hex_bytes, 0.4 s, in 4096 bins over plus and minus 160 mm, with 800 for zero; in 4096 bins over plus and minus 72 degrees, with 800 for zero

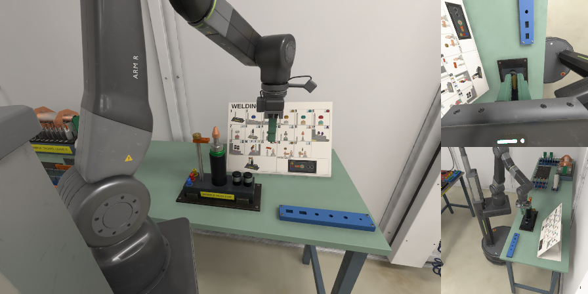R 136 254 537, 1 100 0, -22 0 -98, 10. Base. Camera 504, -3 46 89, 100 6 0

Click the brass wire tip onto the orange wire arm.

3A27B25FA800800800FEF800800800
